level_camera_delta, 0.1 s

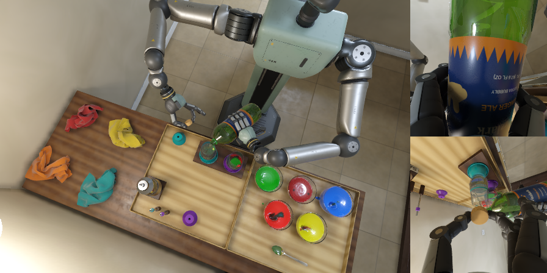R -86 966 333, 48 68 -56, 76 -1 65, 23, tips 0 -19 144, 23 78 145, 0 21 146, -23 78 145. L 137 1041 364, -45 38 81, 10 92 -38, 79, tips 0 56 143, 23 -42 147, 0 -40 147, -23 -39 147. Base. Camera 1232, -1 96 27, 100 1 0

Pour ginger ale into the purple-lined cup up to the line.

R500500501500500500485t500535480i500500500m500446459r500500500 L501496499499500499485t500453493i500527494m500529493r500527494 B500500500
